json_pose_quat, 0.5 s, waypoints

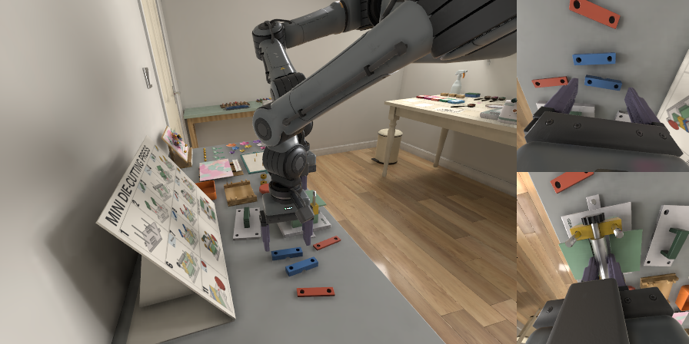R 383 0 76, 0 1 -100, 100 0 0, 21. L 465 147 47, 0 0 -100, 99 -10 0, 86. Base. Camera 606 572 439, -18 -89 -42, -97 23 -7
{"right": {"position": [0.383, 0.000, 0.076], "rotation": [0.004, -0.706, -0.708, -0.004], "gripper": 0.021}, "left": {"position": [0.465, 0.147, 0.047], "rotation": [0.000, -0.743, -0.669, 0.000], "gripper": 0.086}, "base": [0.000, 0.000, 0.000]}

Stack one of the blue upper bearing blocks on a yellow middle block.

{"right": {"position": [0.383, -0.001, 0.075], "rotation": [0.001, -0.706, -0.708, -0.001], "gripper": 0.010}, "left": {"position": [0.466, 0.147, 0.016]}}
